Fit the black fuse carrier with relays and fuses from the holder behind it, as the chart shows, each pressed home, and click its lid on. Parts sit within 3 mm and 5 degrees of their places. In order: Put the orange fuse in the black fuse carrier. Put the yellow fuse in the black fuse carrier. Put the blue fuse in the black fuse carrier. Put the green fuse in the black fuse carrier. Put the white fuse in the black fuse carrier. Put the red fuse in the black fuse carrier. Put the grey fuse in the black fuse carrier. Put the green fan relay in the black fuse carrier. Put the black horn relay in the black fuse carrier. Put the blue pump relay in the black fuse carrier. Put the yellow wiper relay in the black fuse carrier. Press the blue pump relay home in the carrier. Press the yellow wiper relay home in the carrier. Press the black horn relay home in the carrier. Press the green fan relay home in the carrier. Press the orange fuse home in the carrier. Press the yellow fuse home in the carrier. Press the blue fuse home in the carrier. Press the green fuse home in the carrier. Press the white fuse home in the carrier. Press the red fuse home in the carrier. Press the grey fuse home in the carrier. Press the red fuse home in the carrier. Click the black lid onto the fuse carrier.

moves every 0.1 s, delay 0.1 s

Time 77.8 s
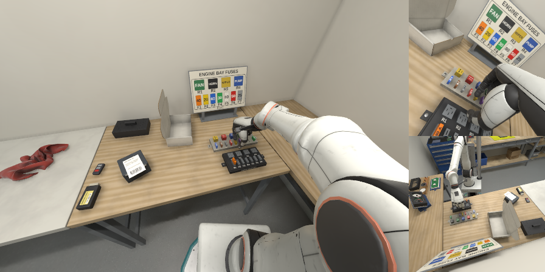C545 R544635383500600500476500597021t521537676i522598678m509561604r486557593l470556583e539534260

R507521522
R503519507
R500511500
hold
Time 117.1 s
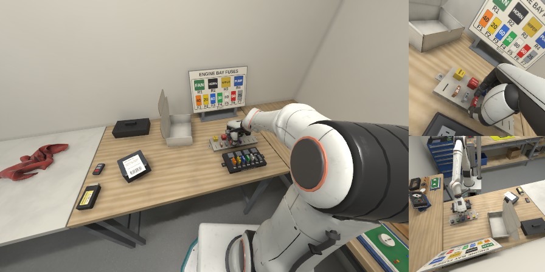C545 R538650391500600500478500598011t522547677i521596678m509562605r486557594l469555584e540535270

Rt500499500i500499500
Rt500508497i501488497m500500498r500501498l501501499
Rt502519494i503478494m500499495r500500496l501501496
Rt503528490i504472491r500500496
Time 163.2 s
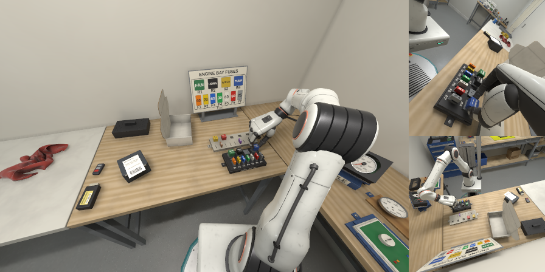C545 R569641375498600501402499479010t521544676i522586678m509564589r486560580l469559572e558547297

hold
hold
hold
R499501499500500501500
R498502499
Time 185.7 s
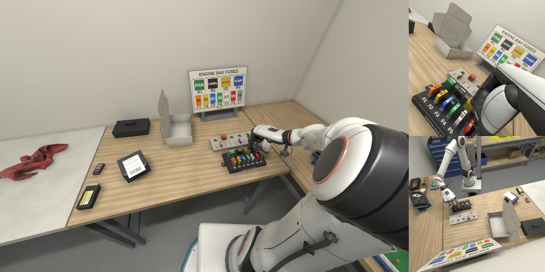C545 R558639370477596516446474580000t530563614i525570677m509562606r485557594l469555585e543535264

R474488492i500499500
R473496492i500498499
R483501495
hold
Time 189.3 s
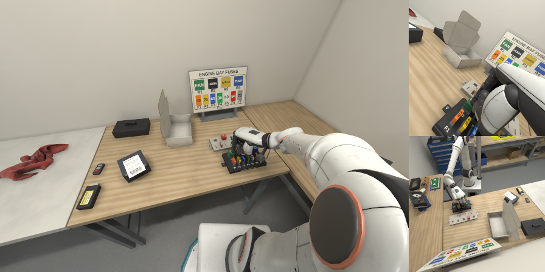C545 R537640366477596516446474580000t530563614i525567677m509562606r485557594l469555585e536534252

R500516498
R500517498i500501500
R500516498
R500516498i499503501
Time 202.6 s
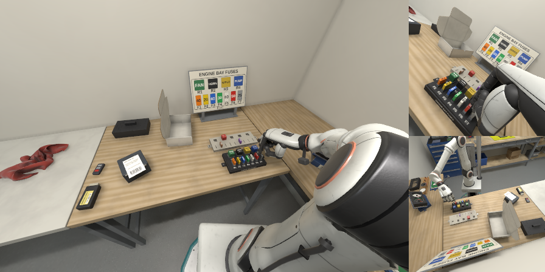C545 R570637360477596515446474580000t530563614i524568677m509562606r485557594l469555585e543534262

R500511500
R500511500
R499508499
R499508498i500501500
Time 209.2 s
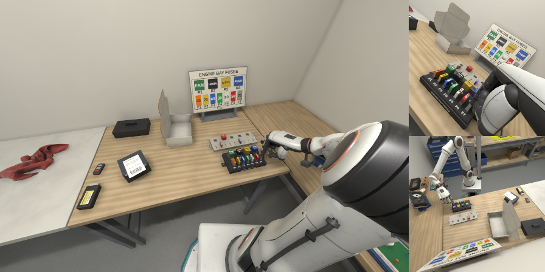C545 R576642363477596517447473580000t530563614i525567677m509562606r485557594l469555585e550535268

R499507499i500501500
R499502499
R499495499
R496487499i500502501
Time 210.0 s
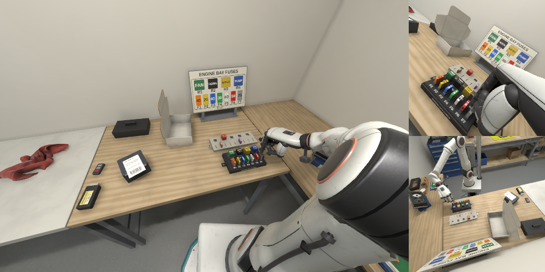C545 R570637361478596515446475580000t530563614i525567677m509562606r485557594l469555585e544534262

R496500499i500501500
hold
hold
R501505499i500499500
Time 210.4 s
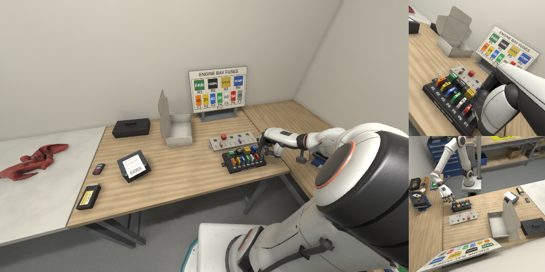C545 R569637361478596516446474580000t530563614i525568677m509562606r485557594l469555585e543534262

R502509498i500500501
R501510499i500499500
R499508500i499500500
R499507501i500501500
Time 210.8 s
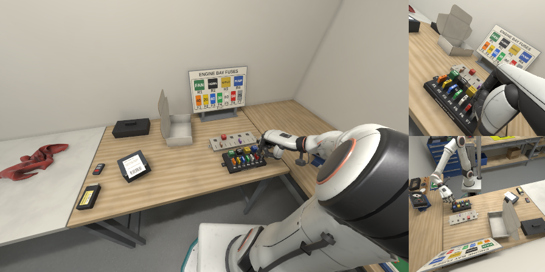C545 R569640361477596516446474580000t530563614i525567676m509562606r485557594l469555585e545535263

R499508500
R499509500
Ri500499500
Ri500501500
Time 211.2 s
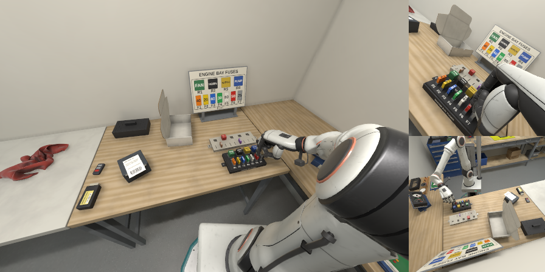C545 R569641362477596516446473580000t530563614i525567676m509562606r485557594l469555585e545535264

Ri500499500
Ri499503501
R499510499
R499513500i499504501
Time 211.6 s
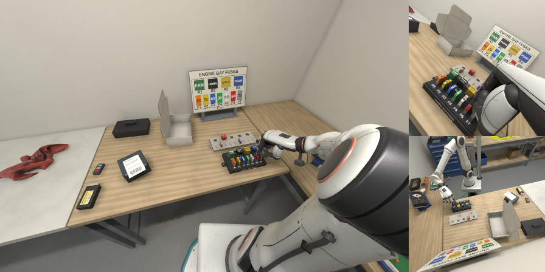C545 R569641362477596516447473580000t530563614i525567677m509562606r485557594l469555585e545535264

R499515500i499503501
R499516499
R499515498
R499517498
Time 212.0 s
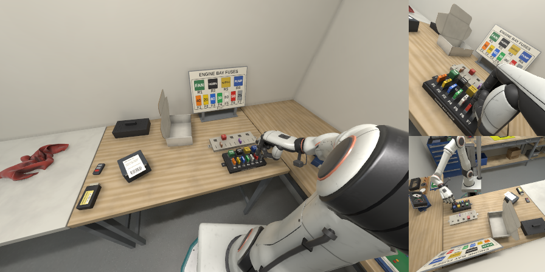C545 R569642362476596517447473580000t530563614i524569677m509562606r485557594l469555585e546535265

R499518499
hold
hold
R499513499
R499509498i500501500
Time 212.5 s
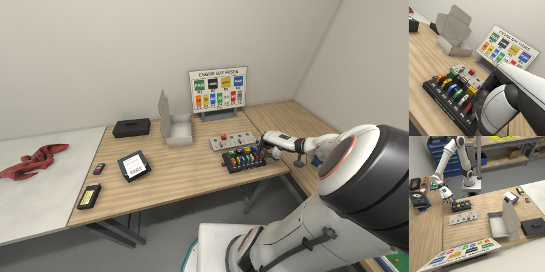C544 R569642362476596517447472580000t530563614i524569677m509562606r485557594l469555585e546535265

R499503499
R499496500i500499500
R498488500499501499500i501494498
R498480500499502498500i500498499
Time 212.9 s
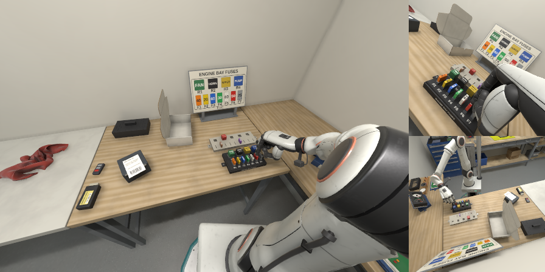C545 R569641361477596516446474580000t530563614i524570677m509562606r485557594l469555585e544534263

R495481501497505496500i500499500
R492486502496508495500
R490491503495509494500
R489494503495509494500
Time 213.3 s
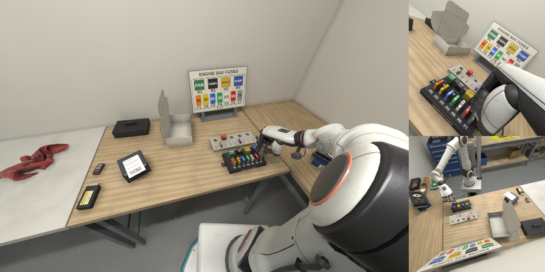C545 R567634362484598513453481586000t530563614i524568677m509562606r485557594l469555585e537534255

R488495504495509495500
R487496503495509495500
R487498504495509494500
R487499504495509495500
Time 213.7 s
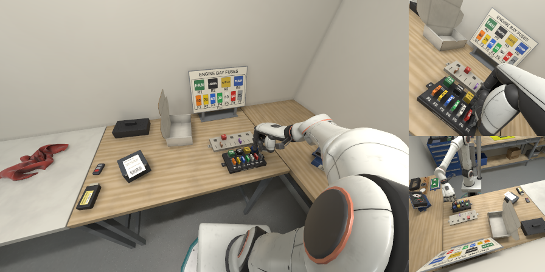C545 R562632364493600506464492593000t530563614i524568677m509562606r485557594l469555585e533535247

R487500504496508496500
R488499504497507496500
R493499502498504498500
hold
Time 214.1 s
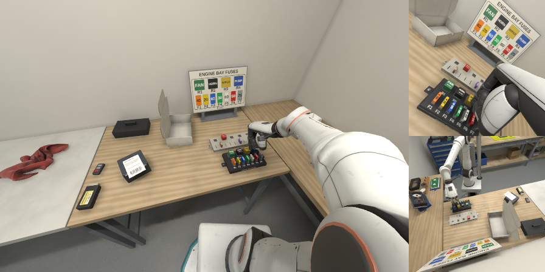C545 R557632365500600500475500597000t530563614i524568677m509562606r485557594l469555585e533535243

R500500500
hold
R501500499501499500500
R506501496503496502500
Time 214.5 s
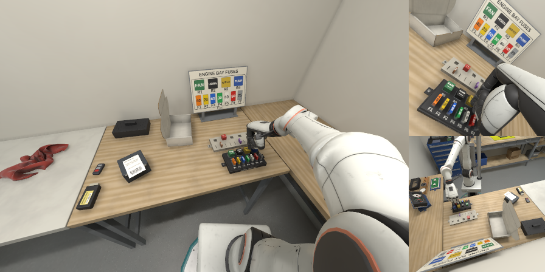C545 R557632365500600500474500597000t530563614i524568677m509562606r485557594l469555585e533535243

R511502494505492504500
R514502493506490505500
R515502494506490506500
R514502494506489507500
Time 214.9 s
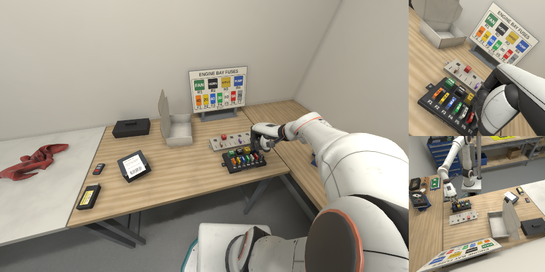C545 R562633363493599508462490592000t530563614i524568677m509562606r485557594l469555585e533535248

R514502494506489507500
R513503494505489506500
R513505495505490506500
R511508496503492506500
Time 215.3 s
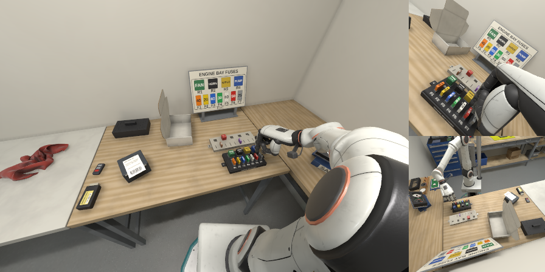C545 R567634361482597515449477583000t530563614i524568677m509562606r485557594l469555585e538534257

R508511496502494504500
R504508498
hold
hold
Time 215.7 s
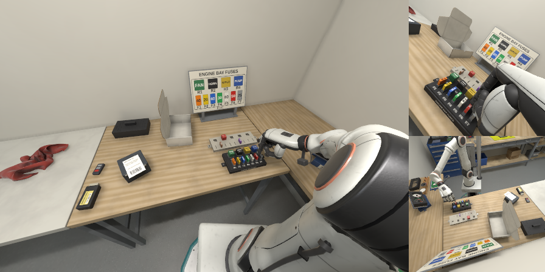C545 R569637360477596516446474580000t530563614i524568677m509562606r485557594l469555585e543534261

hold
R501507499
R502514498
R501514498
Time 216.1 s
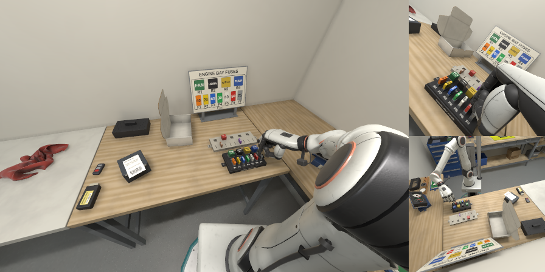C545 R570640360477596516446474580000t530563614i524568677m509562606r485557594l469555585e544534262

R500509498
R499505498
R499505498
R499507499499500500500
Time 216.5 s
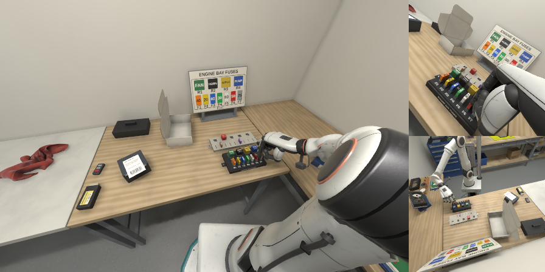C545 R570642359477596516446474580000t530563614i524568677m509562606r485557594l469555585e545535263

R499509499
R499510498
R499511498i500502501
R499508499
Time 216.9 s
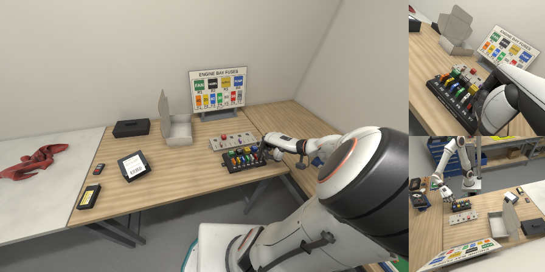C545 R570642360477596517446473580000t530563614i525567677m509562606r485557594l469555585e545535264

R499505499
R499501500
R499496500
R498487500499501499500
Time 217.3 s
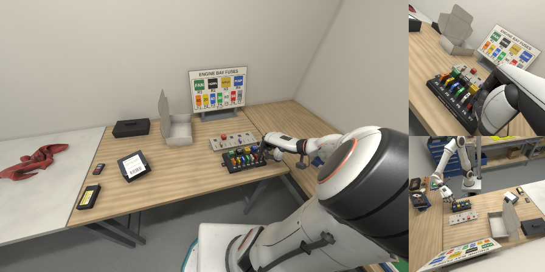C545 R570641359477596515446474580000t530563614i525567677m509562606r485557594l469555585e545535263

R497480500499502498500
R495481502498505497500i499501500
R492486504496508495500
R489491504495509494500i500501500
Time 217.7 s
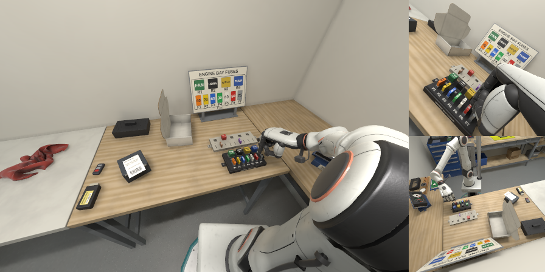C545 R568634360483598513451480585000t530563614i525566676m509562606r485557594l469555585e538534256

R488494504495509494500
R488495505495509495500
R487496506495509495500
R487498506495509494500
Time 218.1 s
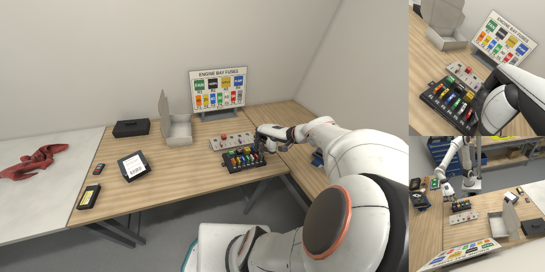C545 R563632362492599507462491592000t530562614i525565676m509562606r485557594l469555585e533535248

R487499506495509495500i499502501
R487499506496508496500
R487499506497507496500
R492499504498504498500i500502501
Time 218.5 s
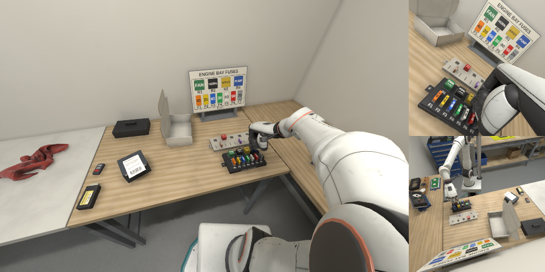C545 R558632365500600500473500596000t530563614i525567676m509562606r485557594l469555585e533535244

Ri500501500
hold
hold
Ri499503501
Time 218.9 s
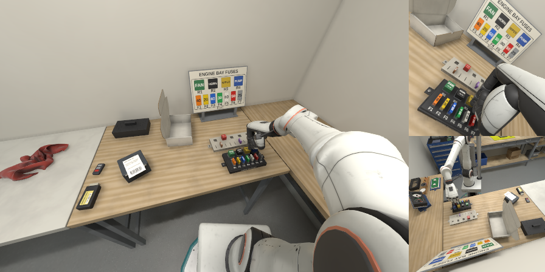C545 R557632365500600500475500597000t530562614i525565676m509562606r485557594l469555585e533535244

Rt500501510i498515504m500500505
Rt497491539i499535507m499503528
Rt494458560i503562505m498532559
Rt492425549i506569499m500576564l501500500
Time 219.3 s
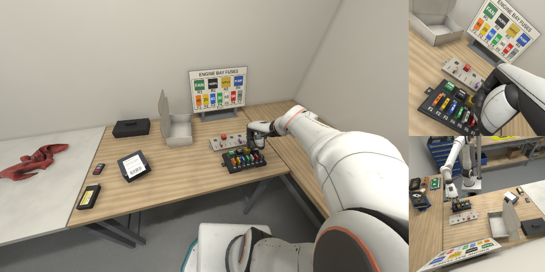C545 R557632365500600500475500597006t527553653i524596683m507566637r485557594l469555585e533535244

Rt495433523i507546496m501574541
Rt498463502i507525495m502549514l501500500
Rt499487497m501523500
hold
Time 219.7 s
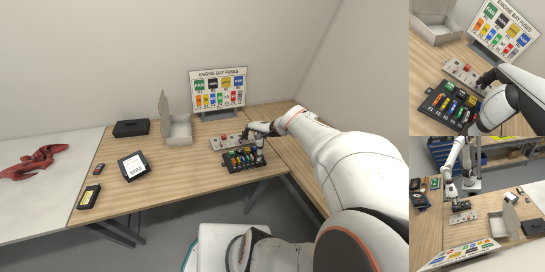C545 R557632365500600500474500597136t522487676i533647678m508642679r486557594l469555585e533535244

Rt500497499
B500501500
Rm500501500 B499507500
B497518500
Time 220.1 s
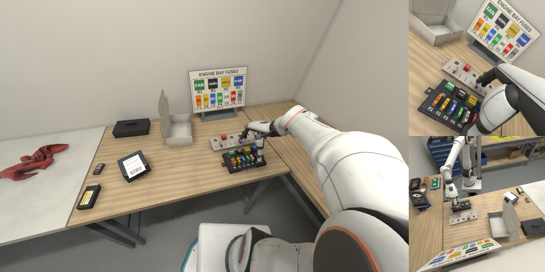C545 R557632365499600500474500597136t521484675i533647677m509649678r486557594l469555585e532535244

B495532500
B493544500
B491552500
B490559500
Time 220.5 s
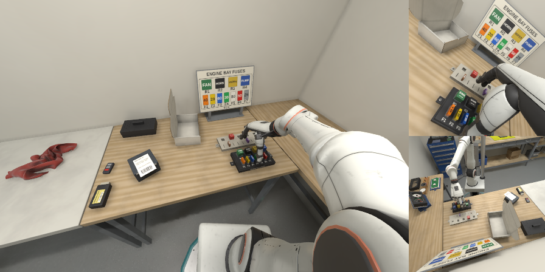C545 R557632365499600500474500597136t522484675i533647677m509649678r486557594l469555585e533535244

B490562500
B490560500
B490557500
B491551500
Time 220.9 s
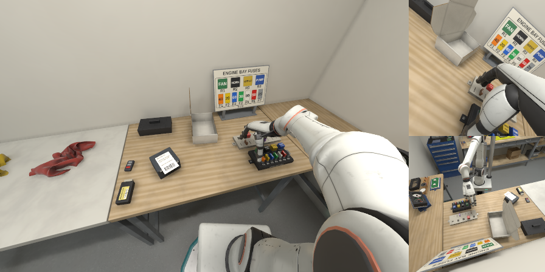C545 R557632365500600500474500597136t522484675i533647677m509649678r486557594l469555585e533535244

B493543500
B495531500
B497518500
hold
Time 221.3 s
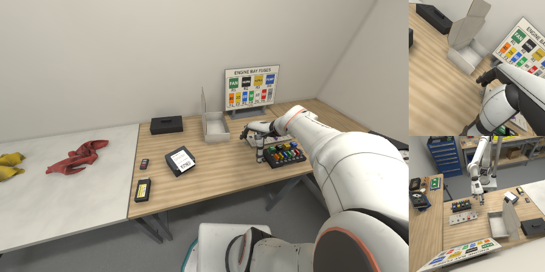C545 R557632365500600500475500597136t522484675i533647677m509649678r486557594l469555585e534535244

hold
hold
hold
hold
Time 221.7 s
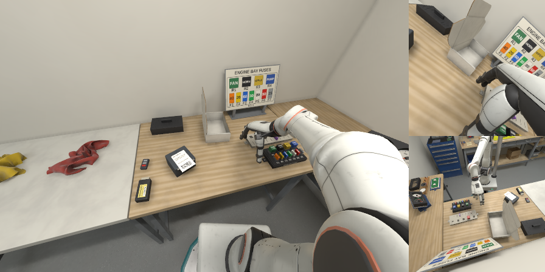C545 R557632365500600500474500597136t522484675i533647677m509649678r486557594l469555585e533535244

hold
hold
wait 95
R494493499t500508502i500497501m500497500
R486486499t500513502i500491501m500492500
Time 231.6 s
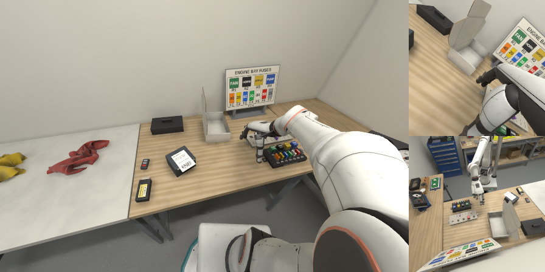C545 R557632365500600500475500597136t522484675i533647677m509649678r486557594l469555585e533535243

R477478499t500516501i500488500m500489500
R470471498t500511500i500491500m500489500
R464465498t499509499i500491499m500489500
R460462498500501500500t499511500i500489500m500488500
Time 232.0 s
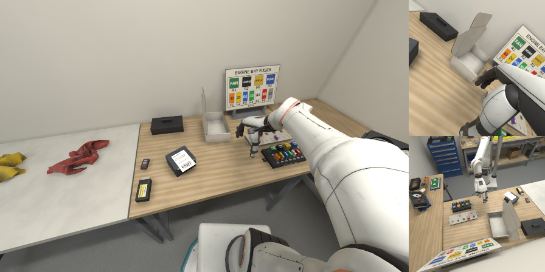C545 R546621365500600500475500597113t522501677i533635678m509637678r486557594l469555585e533537234

R459460498t500513500i500490500m500488500
R460461498t500513500i501489500m500488500
R459461499t500510500i501489500m500488500
R457463499499501501500t500509500i500489500m500488500
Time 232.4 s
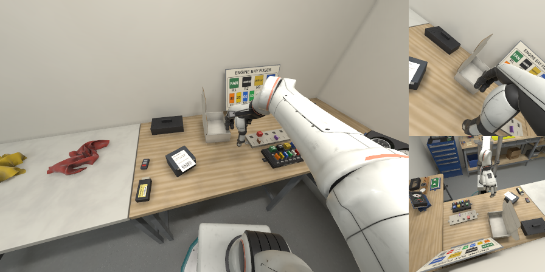C545 R528604364501600500476500597084t521516677i534621678m509621678r486557594l469555585e538539229

R455466499t500509500i500488500m500488500
R453472500500501501500t500509500i500488500m500488500
R449481503t500509500i500488500m500488500
R447490507t500509500i500489500m500489500
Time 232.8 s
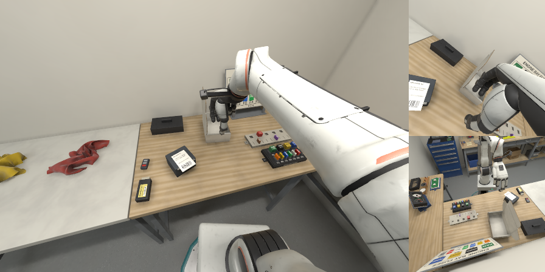C545 R508591363501600500478500597058t521527677i534606678m508606678r486557594l469555585e545538233

R446499512500500501500t500508500i500494500m500494500
R447506516500501501500t500503500i500496500m500496500
R449510522t500499500m500499500
R453512527t501505499i499496499m500496499r500501499l501500499
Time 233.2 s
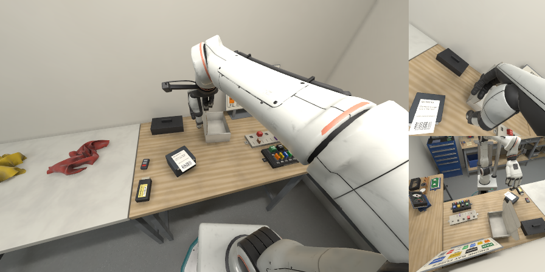C545 R484591369501600500479500598041t521535677i534597678m508597678r486557594l469555585e543535248

R457515533t500502500i500500499m501500500r500501500l501500500
R460517536500501501500i500501500
R466519539r500500501
R469521542501501502500
